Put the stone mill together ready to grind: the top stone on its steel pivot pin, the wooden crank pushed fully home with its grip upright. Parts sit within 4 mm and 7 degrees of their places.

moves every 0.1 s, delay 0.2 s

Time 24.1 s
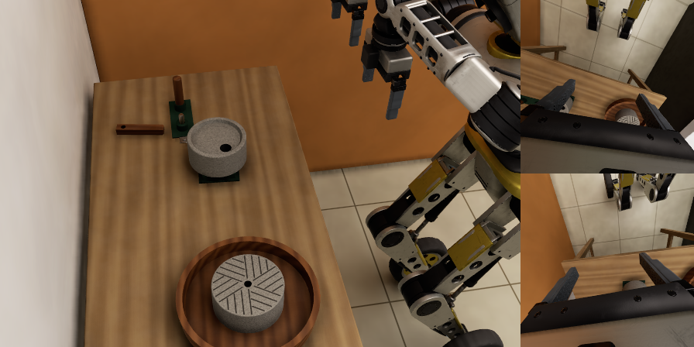C546 R561703565500600500524500403110e599655626 L568692488500600500524500403110e600649425

hold
B504500502
B513500507
B526500514
B539501521
B549501527
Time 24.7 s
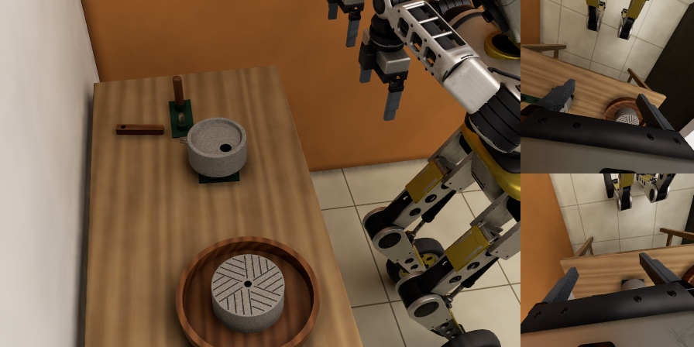C546 R555703562500600500526500404110e591655623 L563692485500600500527500404110e597649422

B557502531
R499500499 B561502533
B562502534
B559502533
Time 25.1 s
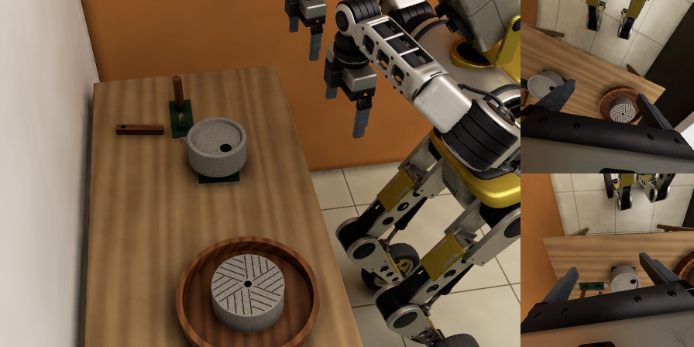C546 R527703546500600500535500406110e558654611 L543692471500600500535500406110e582649411

B555502530
B548501526
B538501521
R501500501 B525500515
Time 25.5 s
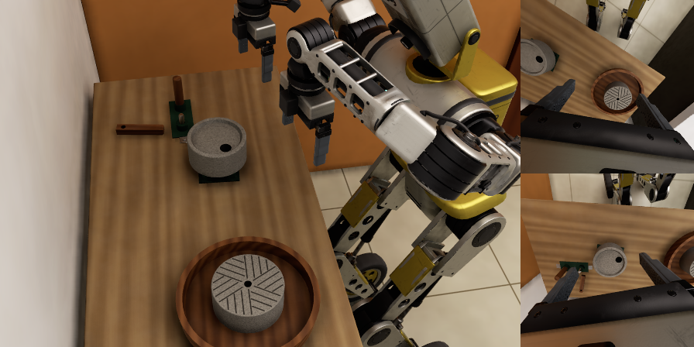C546 R499703525500600500544500410110e526654594 L522692452500600500545500410110e569649398

B512500508
hold
hold
hold
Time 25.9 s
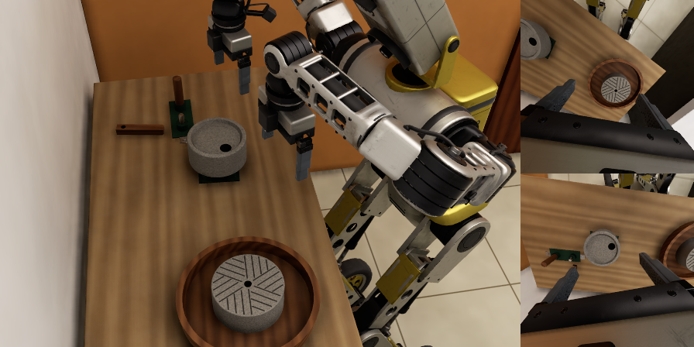C546 R494703521500600500546500411110e517654589 L519692448500600500546500411110e566649394

R500500500
hold
hold
R495506504500502501500 L505499498502494500500
R489514510500504503500 L511498496504488501500
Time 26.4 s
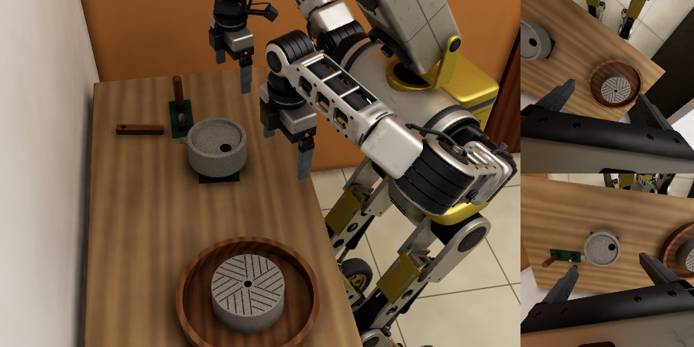C546 R495703521500600500546500411110e518654589 L520692448500600500546500411110e566649394

R483522516499506505500 L518497494506481502500
R478527520499508506500 L524496493508475502500
R475532524499510507500 L527495492510471501500e537501478
R473535526500511507460 L528494491511470500500e541502479
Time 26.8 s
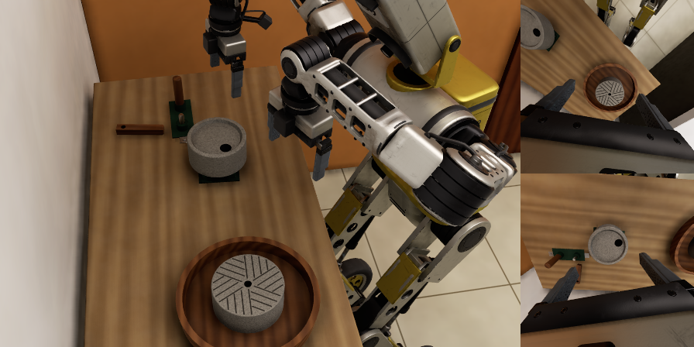C546 R488712528494600499538502408110e517665595 L527691446496600508569509428110e575650387

R472535526499511507460 L528494491511470499500e541506481
R472534525499510508460 L528495491512471498500e541509482
R472534524499510508470e503583501 L528495491512471497500
R473535525498511508500e514560499 L528494491513470497500
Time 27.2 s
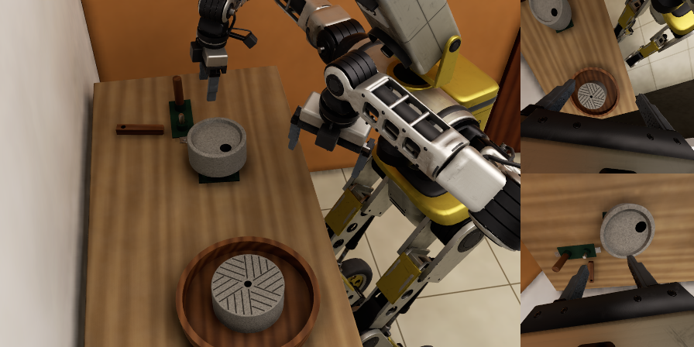C546 R474729540481598499521503402043e516695601 L541688441489596525595517473110e593652378

R473536528498511508500e523538504 L529494491513470496500
R473535529499511508500e524530504 L529494491514471495500
R475534526499510507500e520526501 L527495491514473494500
R479531520498508506500 L525495491513476494500
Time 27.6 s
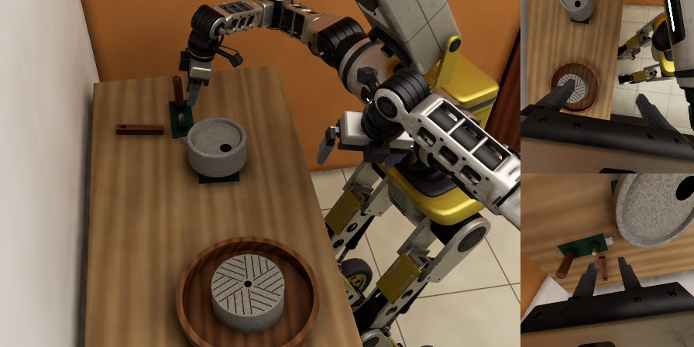C546 R464743550472596500507502400040e524715602 L552686438482592536598513516110e612660372

R486526513499505504500 L519496493510481495500
R494520506 L513497496507487496500
R498511502 L506499498504494497500
L502500499501498499500
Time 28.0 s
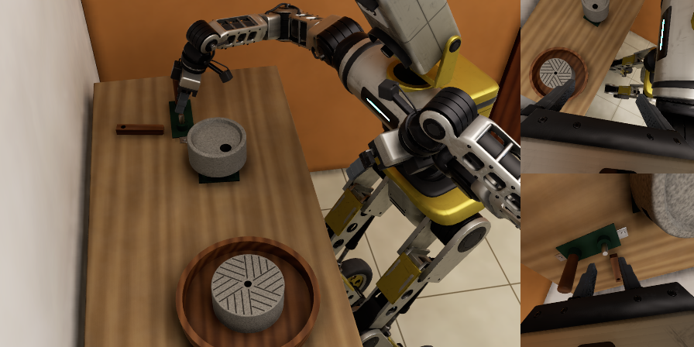C546 R458754556466594501499500400040e529722601 L560684434477587544589501545110e624669371

hold
hold
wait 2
R500508500
R500516500
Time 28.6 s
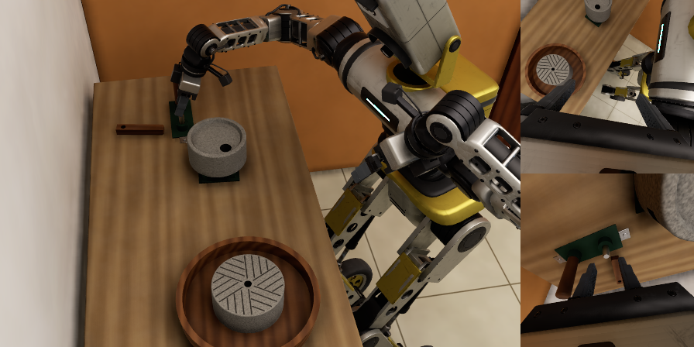C546 R458755556466594501499500400040e530722601 L561684434477586545589500547110e624670371

R500519500
R500516500
R500510500
hold
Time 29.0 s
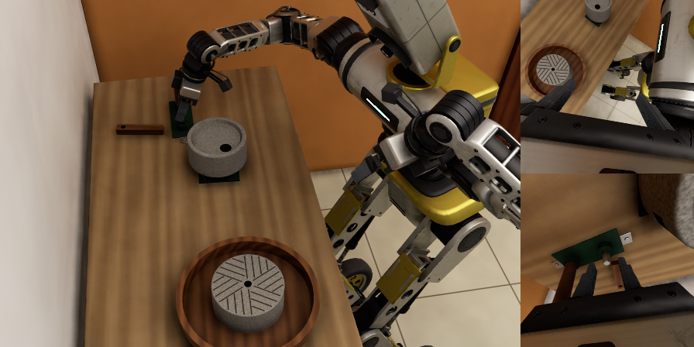C546 R458762556466594501499500400040e531724601 L561684434477586545589500546110e624670371

hold
R500499499500500500460
hold
R500500500
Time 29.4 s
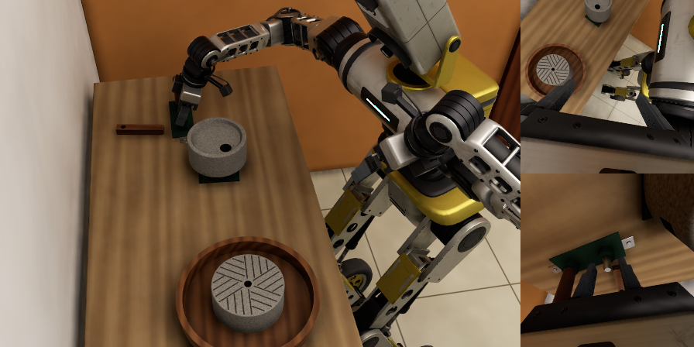C546 R458763556466594501499500400040e531724601 L561684434477586545589500546110e624670371

hold
hold
hold
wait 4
R500500501e503507498
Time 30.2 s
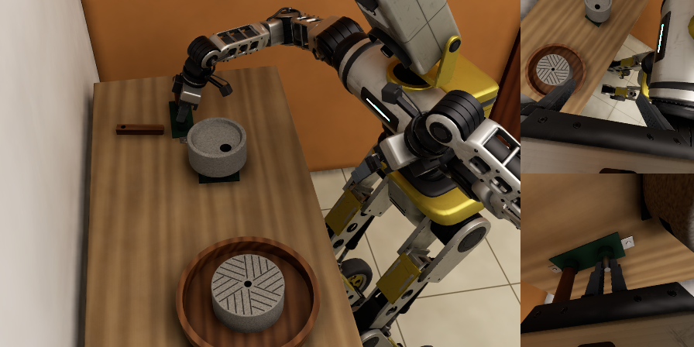C546 R458763556466594501499500400013e531724601 L561684434477586545589500546110e624670371

Re504514494
Re503517492
R500498500 L500500500
R500490500
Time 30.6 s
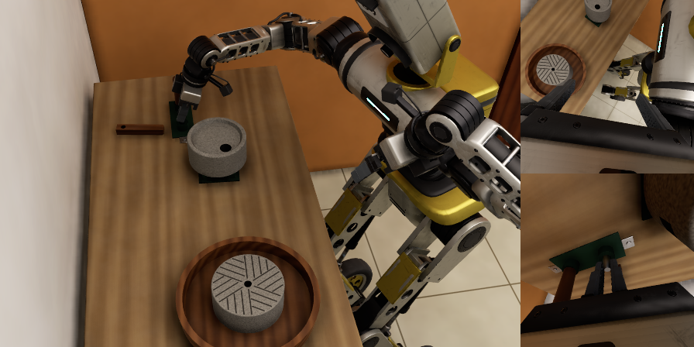C546 R458763557466594501498500400013e532729599 L561684434477586545589500546110e624670371

R500481500
R501476499
R501473497500499500500
R502471491500497500500
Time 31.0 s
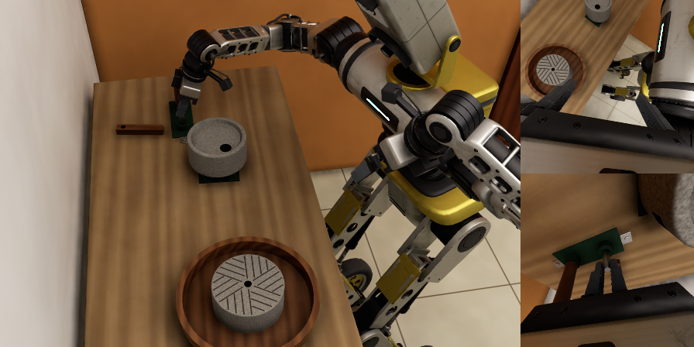C546 R458756556466594501499500400013e530727599 L561684434477586545589500546110e624670371

R505470484500494499500e483487499
R508466475500490498500e478481498
R510465469501488498500e475471499
R511471467501488499500e477462500
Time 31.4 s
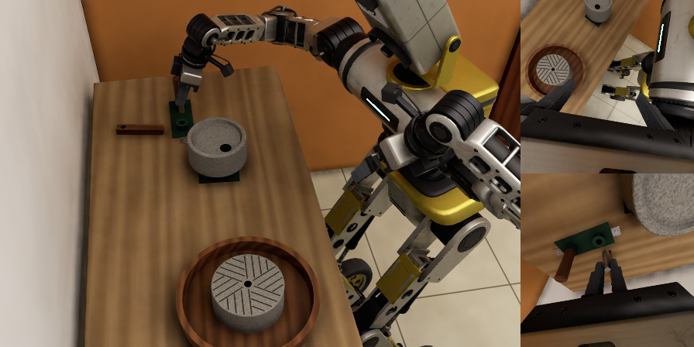C546 R461741548468595497510501401013e523720599 L561684434477587544589500546110e624670371

R511478467500489499500e482453502
R509486472499491498500e485463498
R508493478499493499500e488491493
R506497479499494500500e485513486
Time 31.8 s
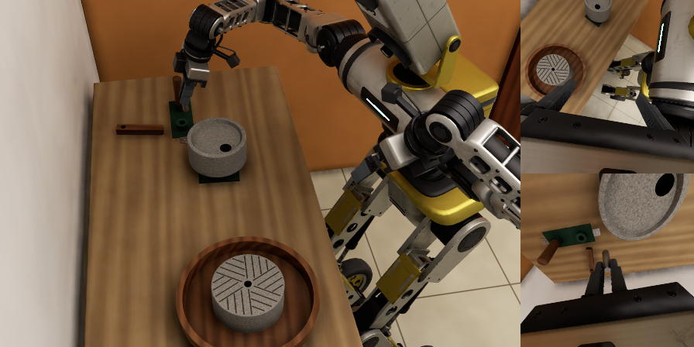C546 R465732535470595494525501403013e514703599 L561684434477586544589500546110e624670371

R506498480500495500500
R507497478500494499500
R511498467500491499500e476520470
R515499455500488500500
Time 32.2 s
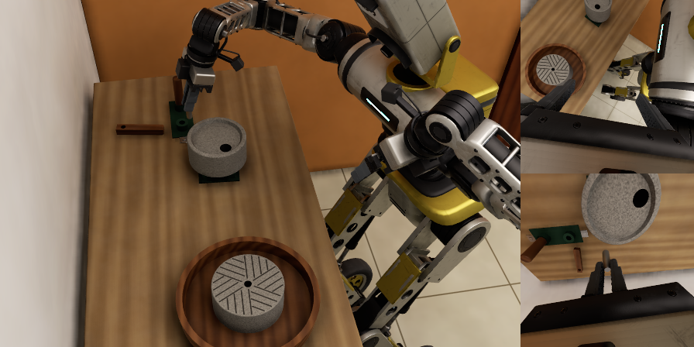C546 R468731525472596491534501406013e507710592 L561684434477587544589500546110e624670371

R516499450500487500500
R516500450499487499500
R517500450499487499500
R517500450499487499500e481503455
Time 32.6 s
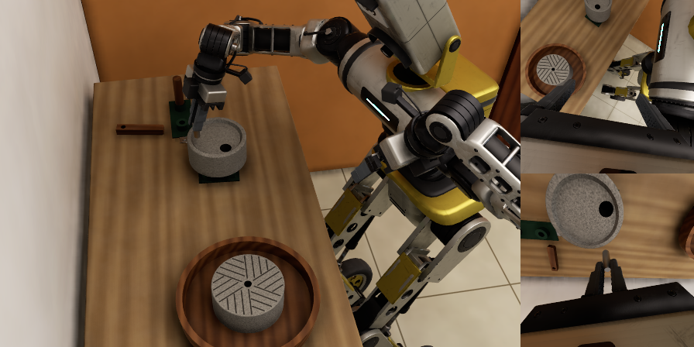C546 R474731506474596486549501413013e494718574 L561684434477587544589500546110e624670371

R517500450500487500500e483499456
R517500450499487500500
R517500450499487499500
R517501450499487499500
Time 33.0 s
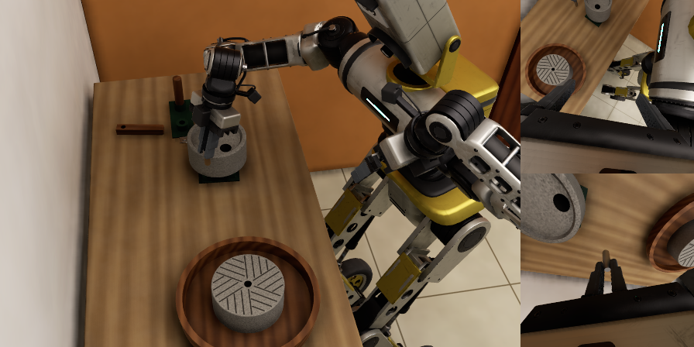C546 R482731481479596480568500426013e487719553 L561684434477587544589500546110e624670371

R517501451499487500500
R517502451499487500500
R517503450499487500500e499489463
R517504450498487501500e497478470
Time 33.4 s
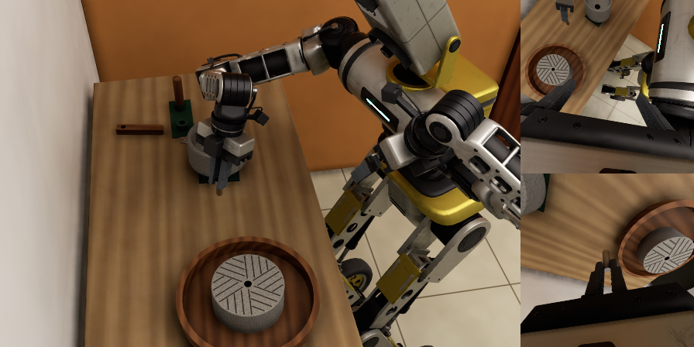C546 R488732462483596477579499439013e484718534 L561684434477587544589500546110e624670371

R517504451498487501500e497471472
R517505451498488501500e501477470
R516506451497488501500
R516507453497487501500
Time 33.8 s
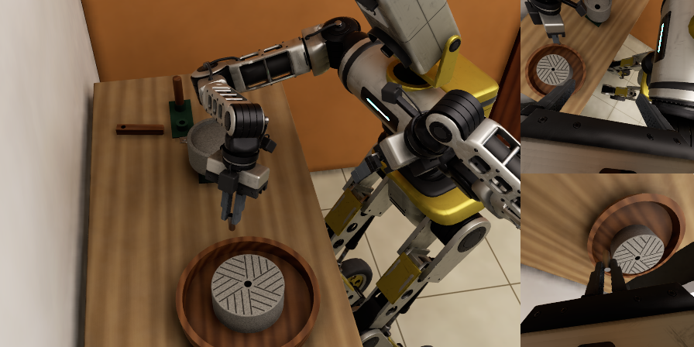C546 R496734437487595472591500458013e484708519 L561684434477587544589500546110e624670371

R514507459498489500500
R511508468499492500500
R506510481499495500500
R502511492
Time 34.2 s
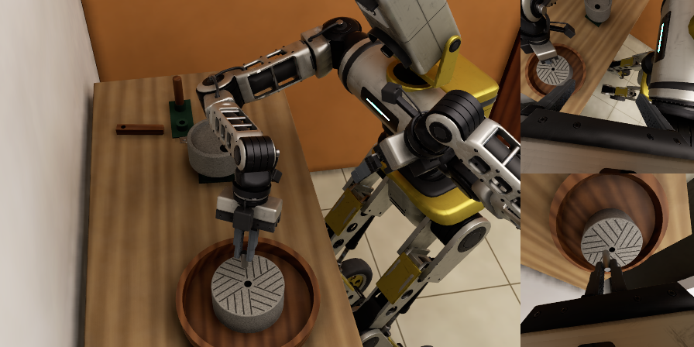C546 R502738420491594468596500472013e489706505 L561684434477587544589500546110e624670371

R500507498499499500500
hold
hold
R500504500
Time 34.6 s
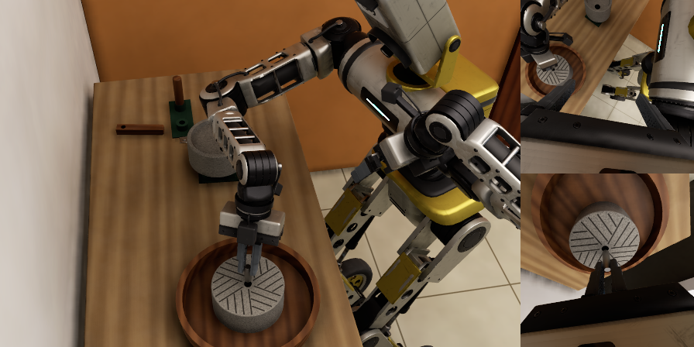C546 R502740419491594467596500473013e489708505 L561684434477586544589500546110e624670371

R500508499
R499510499
R500511500
R500512500
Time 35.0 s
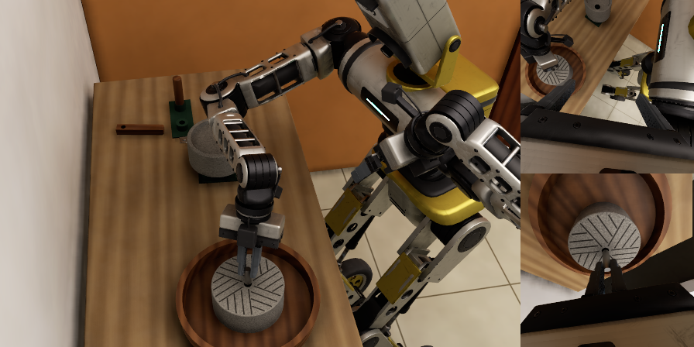C546 R502743419491594467596500473013e490709505 L561684434477586545589500546110e624670371

R500512500
R500511500
R500509500
R500506500
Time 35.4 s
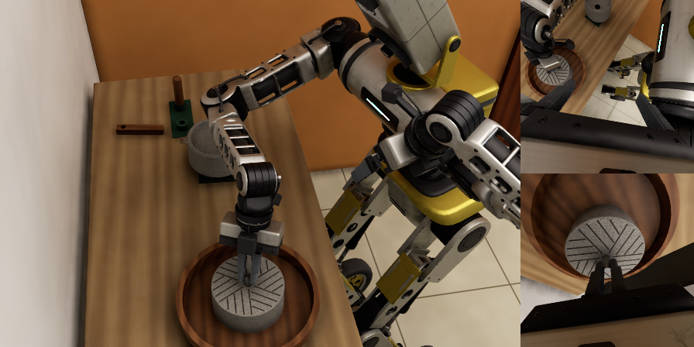C546 R502748419491594467596500473013e490712505 L561684434477586545589500546110e624670371

hold
hold
R500501500500500500521
hold
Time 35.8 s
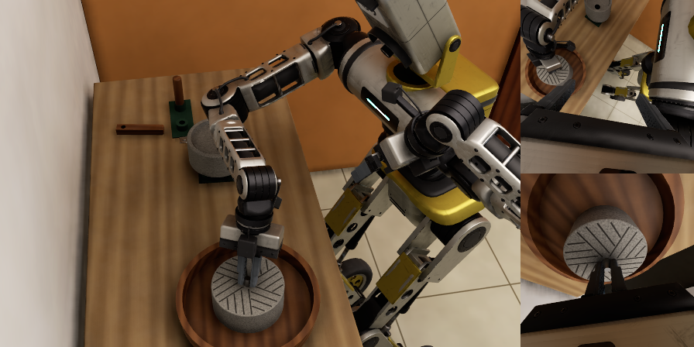C546 R502750419491594467596500473014e490712506 L561684434477586544589500546110e624670371

hold
hold
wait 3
R501491500500500500540 L495505506
R500482502500500499540e499495499 L489510513501499501500
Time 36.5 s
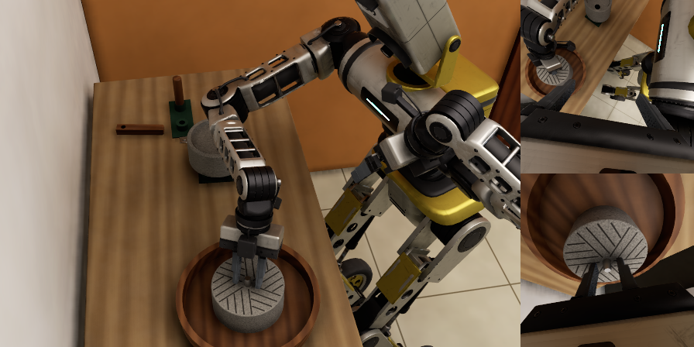C546 R502750419491594467596500473034e490712506 L561684434477586545589500546110e624670371

R498478507500502498540 L483515520501497502500
R495480513500506496536 L480518524502496502500
R491483527499512491500 L478520526502497502500
R487487541498518487500 L477521526502497502500e478482504
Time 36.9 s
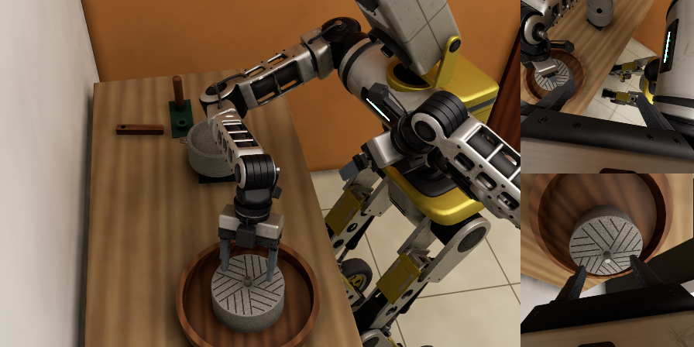C546 R501741422493594467595496469109e489710507 L554690442474585545587501550110e619666371

R485488548498521484500 L477521527502496502500
R485489549499521484500 L478520526502496502500
R485490549500521484500 L478520525503496502500
R484492550500522483500e499510549 L477521526503496502500
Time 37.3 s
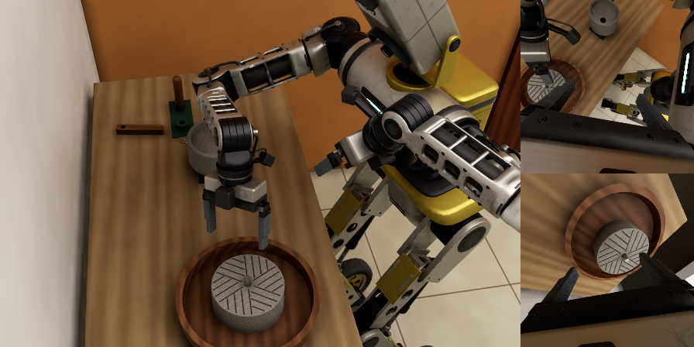C546 R495736442503593465579476444110e484713526 L545700454469583546584501554110e607658373

R484493551500522483500 L477521526502497502500
R484495551502521483500 L477520526502497502500e466477522
R484497551503520482500 L477520526502496502500
R484498551503520482500 L477520526502496502500
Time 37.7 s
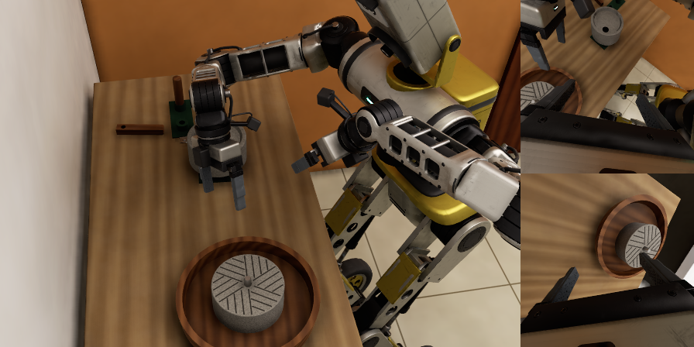C546 R489732464515591462548460422110e485716549 L535709466465581547582501558110e592649380

R484499550503521483500 L476519526503496502500
R484500550504520483500 L476519526503496503500
R484501550504520482500 L477520525502496503500e469479547
R484502551505520482500 L478521525502497502500e464497534
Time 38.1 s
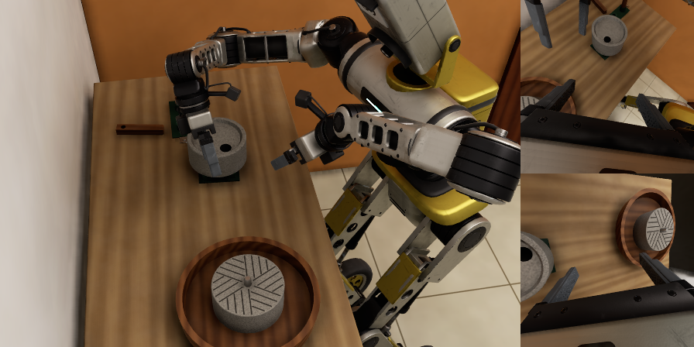C546 R482732486526587459510455411110e491715570 L525718477460578548578501562110e578639396

R484504550506519482500 L478520526502497502500
R484506549506519482500 L477520526503496502500
R484508550507518482500 L476519526503496502500
R485510550508518482500 L476519526503497502500e463533511
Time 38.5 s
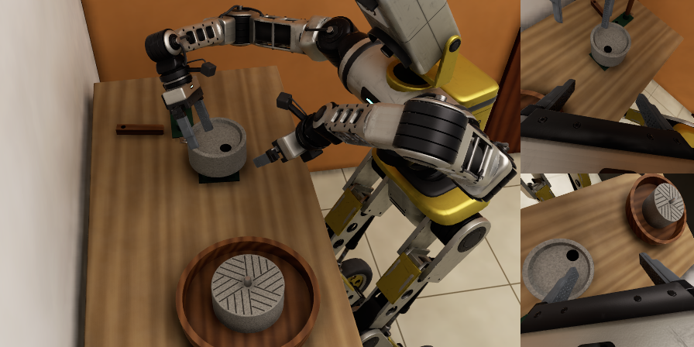C546 R474734512538581455467466412110e500710585 L514728490456575549574501567110e560644407

R485511549508518482500 L477520526503497502500e467532515
R485513548508517482500 L478520525503497502500e471532516
R487515541507515483500 L479521524502497502500e475532517
R491516532506512486500 L481522521502497502500e479531517
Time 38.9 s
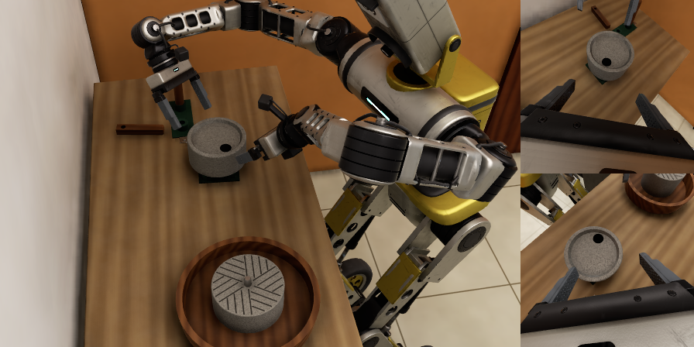C546 R469738531547575452441486421110e506706592 L506736501452572550572500570110e545658414

R498516517504507492500 L486520515
R503515504502503497500 L491516509
R503509499 L496509504
hold
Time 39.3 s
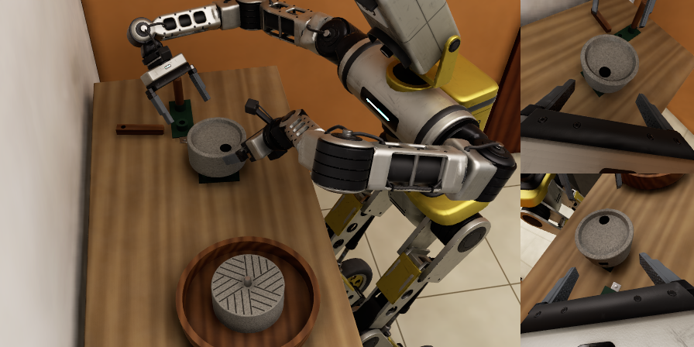C546 R467745539551570450430500429110e507706593 L499745508450571549570500571110e538669420

hold
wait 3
R499499499
hold
hold
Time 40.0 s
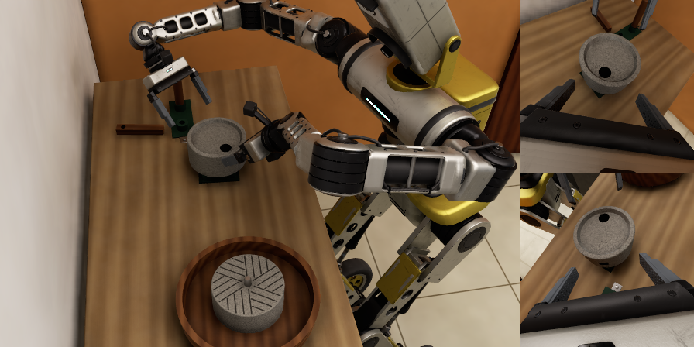C546 R467745539551571450430500429110e507706593 L499745508450571549570500571110e538670420

hold
R502508498 L498508501
R505516496 L496516503
R506522495 L494521505
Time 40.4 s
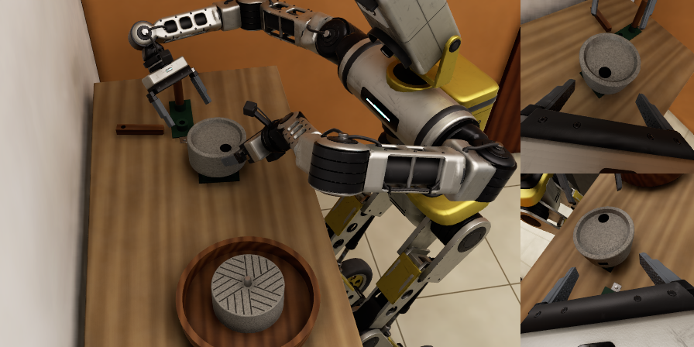C546 R468747539550571450430500429110e507707593 L499747508449571549570500571110e538671420

R507524494 L493524506
R507526493 L493526506
R506525493 L493525506e495530502
R506519494 L494519506e496528503
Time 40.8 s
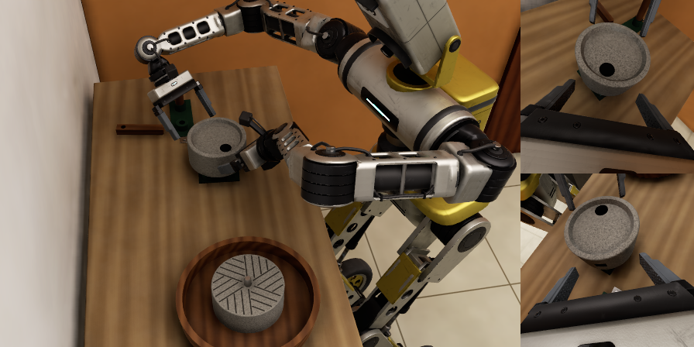C546 R471757536551570450430500429110e508709593 L496757511450571549570500571110e535682422

R506512494 L494512506e498518502
R506506494 L494506506e499511502
R507503494 L494503506e499510503
R507500494 L493500506e499507504
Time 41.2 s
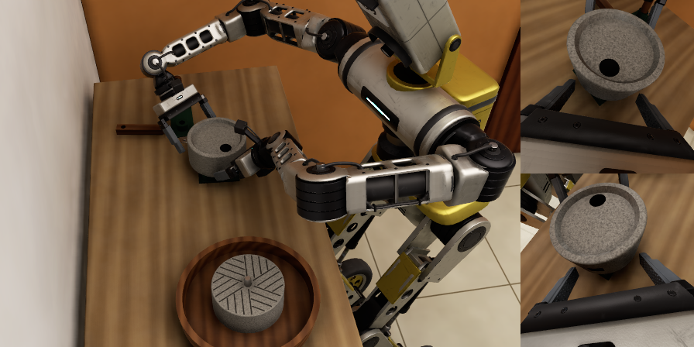C546 R473763533551570450430500428110e508711593 L493763514450571549570500571110e533691424

R507500493 L493499506e499507504
L492499507e498504505
hold
hold
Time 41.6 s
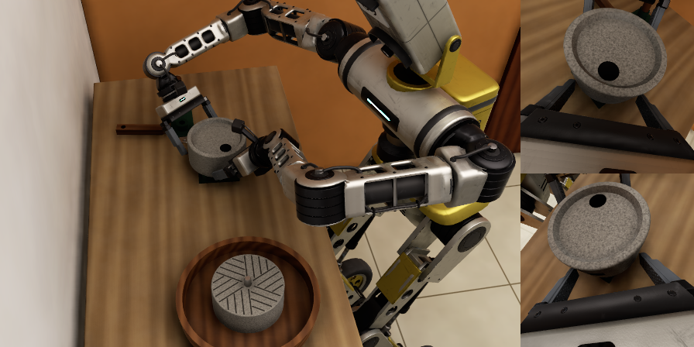C546 R474763533549572451430500429110e509710594 L493763514450572549570500571110e533692424

hold
R508493492 L491492507
R509486491 L490485508
R510477489 L491475507
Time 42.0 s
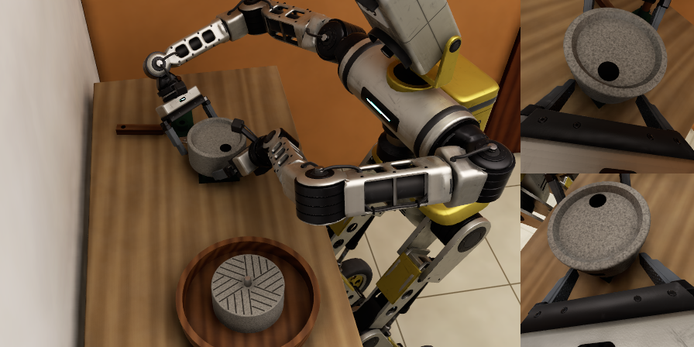C546 R474762533549573452430500429110e509709594 L493763514452573548570500571110e533692424

R511472486 L492468504
R511474482497499497500 L492468500
R511477478 L492470496e504485491
R513478470497498497500 L494471489504499504500e506485486
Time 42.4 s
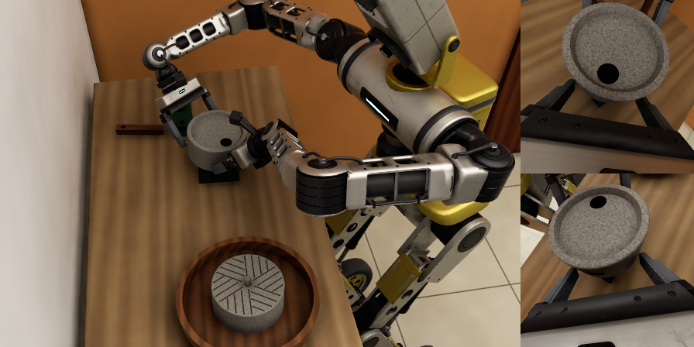C546 R474753531548574452430500429110e509706595 L493755512452574547570500571110e534685423

R515478462 L497471481504498505500e509487478
R516479456496497497500 L498472475503498505500e513486471
R517479453 L498473472e516487469
R517479452496498497500 L498474471503498504500e518487470
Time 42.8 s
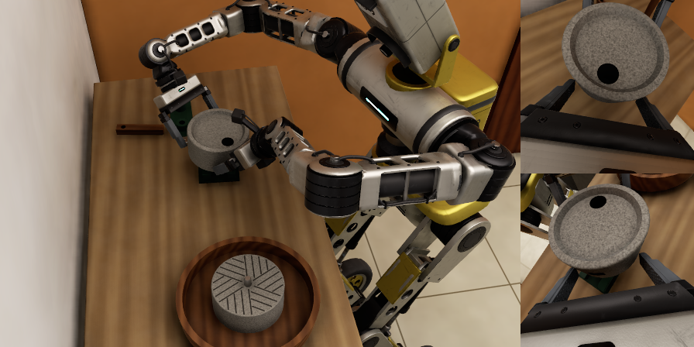C546 R476746520549574454431501428110e505709591 L495748502451574546569500573110e538676413

R517480452496498497500 L498474471e520487471
R517481452496498497500 L498475471504498505500e522488471
R518483452496498497500 L498477470e524490472
R518484450496498497500 L498479469503498505500e526490472
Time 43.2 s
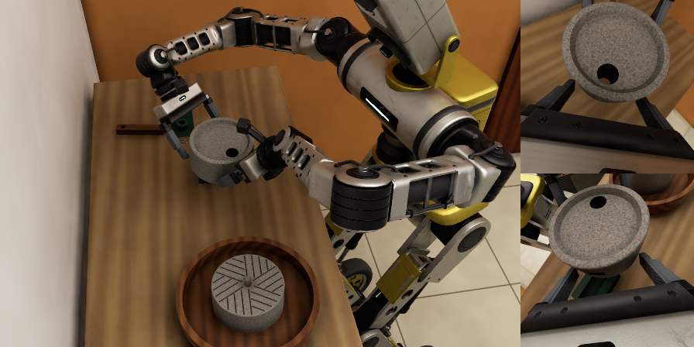C546 R479739502550574455433501426110e498714581 L498741484451574545567499574110e548669400

R518487449496497497500 L498480468503498505500e527492474
R519489447 L499482466503498505500e530494474
R520491445496498497500 L500485463503498505500e533495475
R520492443496498497500 L500487462503498505500e534495477
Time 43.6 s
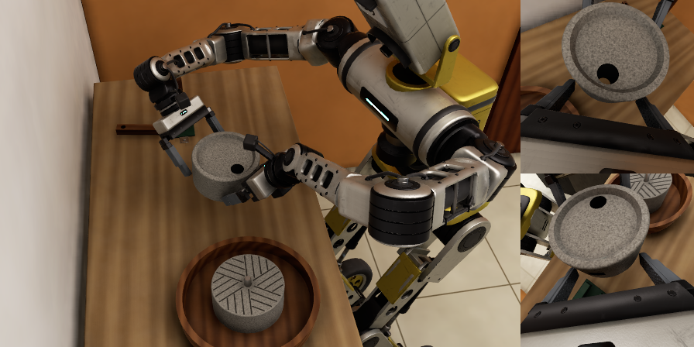C546 R482736483552573456434501424110e491717568 L502737466450574544565499576110e560663388

R520494443496497497500 L500489461503498505500
R521495443 L500490461503498505500e536506477
R521495443496498497500 L500490460e539520472
R521495442496498497500 L499489460503498506500e542532470
